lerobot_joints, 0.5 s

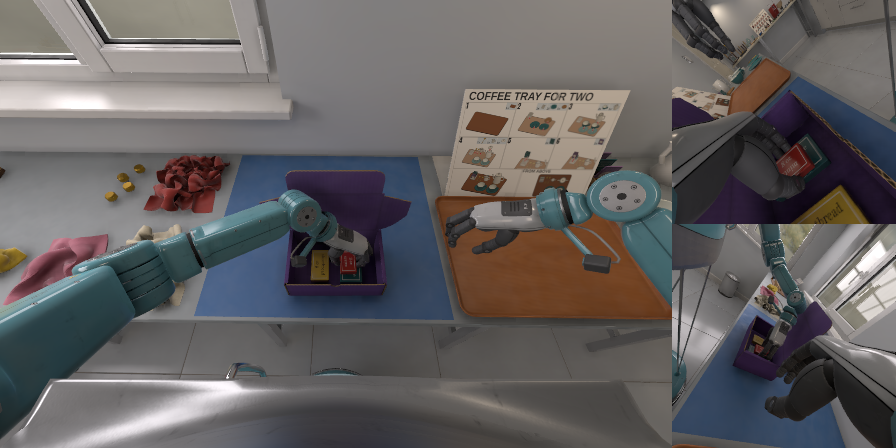R joints 8 51 -6 114 88 -73 -47, 374 -254 968, 2 16 -99, 34 93 15, 32, tips 15 23 124, 21 70 126, 4 70 125. L joints 48 14 -73 75 70 -52 -42, 410 -34 817, 0 0 -100, -1 100 0, 36, tips 15 -19 124, 21 -69 125, 4 -69 125. Torso joints 382. Base. Head 0 56. Camera 115 0 1426, 56 0 -83, 0 -100 0
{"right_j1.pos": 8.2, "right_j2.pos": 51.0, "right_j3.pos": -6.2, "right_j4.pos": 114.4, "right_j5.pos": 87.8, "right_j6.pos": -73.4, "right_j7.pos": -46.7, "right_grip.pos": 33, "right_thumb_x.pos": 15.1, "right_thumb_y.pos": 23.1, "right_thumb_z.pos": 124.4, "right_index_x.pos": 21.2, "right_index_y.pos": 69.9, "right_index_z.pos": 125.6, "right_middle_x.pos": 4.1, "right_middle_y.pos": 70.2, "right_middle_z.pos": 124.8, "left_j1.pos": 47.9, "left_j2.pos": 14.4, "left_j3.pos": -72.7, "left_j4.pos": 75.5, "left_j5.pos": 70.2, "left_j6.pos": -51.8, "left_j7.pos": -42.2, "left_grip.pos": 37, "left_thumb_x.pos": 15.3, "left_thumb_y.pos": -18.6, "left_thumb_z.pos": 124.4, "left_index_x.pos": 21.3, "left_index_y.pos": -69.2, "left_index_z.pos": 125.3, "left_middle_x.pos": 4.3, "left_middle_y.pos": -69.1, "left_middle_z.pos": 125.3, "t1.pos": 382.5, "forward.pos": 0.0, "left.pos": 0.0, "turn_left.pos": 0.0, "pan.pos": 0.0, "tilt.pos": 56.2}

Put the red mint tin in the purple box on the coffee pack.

{"right_j1.pos": 20.9, "right_j2.pos": 48.6, "right_j3.pos": -9.9, "right_j4.pos": 109.4, "right_j5.pos": 89.5, "right_j6.pos": -77.6, "right_j7.pos": -34.8, "right_grip.pos": 33, "right_thumb_x.pos": 15.3, "right_thumb_y.pos": 23.1, "right_thumb_z.pos": 124.6, "right_index_x.pos": 21.2, "right_index_y.pos": 70.2, "right_index_z.pos": 125.6, "right_middle_x.pos": 4.1, "right_middle_y.pos": 69.8, "right_middle_z.pos": 124.4, "left_j1.pos": 53.3, "left_j2.pos": 19.0, "left_j3.pos": -71.9, "left_j4.pos": 87.8, "left_j5.pos": 70.8, "left_j6.pos": -58.1, "left_j7.pos": -33.1, "left_grip.pos": 50, "left_thumb_x.pos": 15.5, "left_thumb_y.pos": -12.0, "left_thumb_z.pos": 124.4, "left_index_x.pos": 21.4, "left_index_y.pos": -78.2, "left_index_z.pos": 125.3, "left_middle_x.pos": 4.0, "left_middle_y.pos": -78.7, "left_middle_z.pos": 125.4, "t1.pos": 382.6, "forward.pos": 0.0, "left.pos": 0.1, "turn_left.pos": 0.0, "pan.pos": 0.0, "tilt.pos": 56.2}
